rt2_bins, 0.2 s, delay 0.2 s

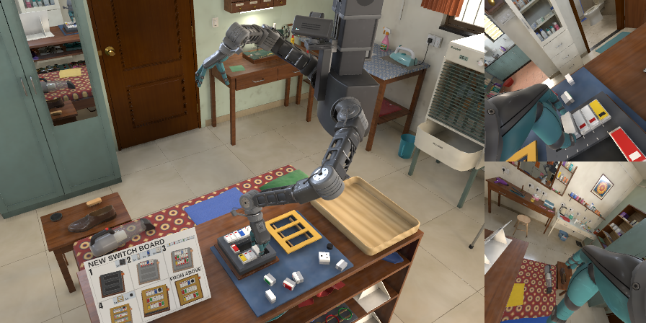R 586 39 688, 0 0 -100, 100 0 0, 96, tips 15 -12 123, 21 106 124, 4 106 125, -13 107 122. L 444 438 99, 5 -8 -100, 41 -91 10, 25, tips 15 -19 124, 16 -73 125, 6 -45 63, -10 -43 56. Base. Camera 648 1582 1380, -10 -81 -58, -99 12 0

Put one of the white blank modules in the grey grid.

0 128 128 128 128 128 128 0 128 128 128 128 128 128 128 128 128 128 128 128 128 126 125 136 133 128 228 129 128 127 128 128 128 128 128 128 128 128 128 128 128 128
